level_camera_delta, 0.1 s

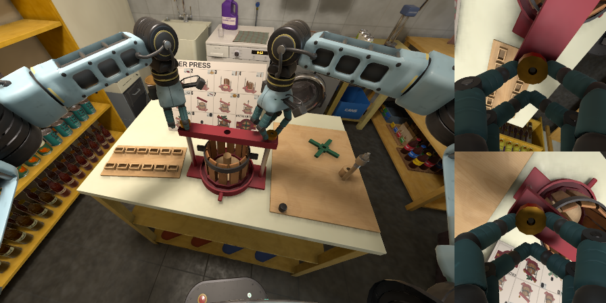R 118 345 374, -1 100 -3, -89 -2 -46, 23, tips 18 -19 130, 19 20 131, -19 5 125, -19 -5 126. L -145 346 403, 0 100 0, 31 0 -95, 23, tips 20 22 129, 19 -18 131, -19 -5 127, -19 5 127. Base. Head -4 50. Camera 1422, 0 76 64, 100 0 0

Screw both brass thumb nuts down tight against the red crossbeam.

R504501502500523500486t501529486i499455467m500474482r500526481 L500500503500517500485t499473487i501543470m500530476r500470477 B500500500
